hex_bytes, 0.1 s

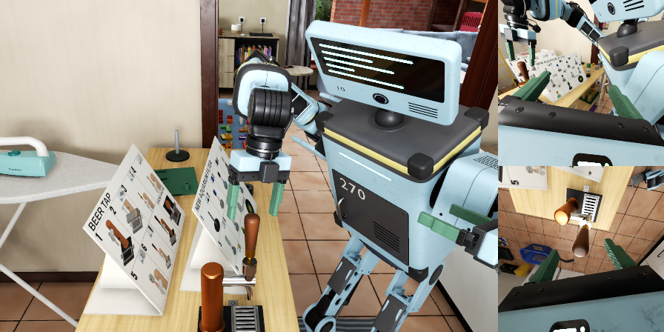R 28 446 636, -10 98 -19, 90 17 41, 85. L 379 407 590, -59 7 81, 80 21 56, 110. Base. Camera 783, 2 48 88, 100 -4 0

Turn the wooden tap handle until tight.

85887877E89B7A876E3AE800800800800800800000800800800
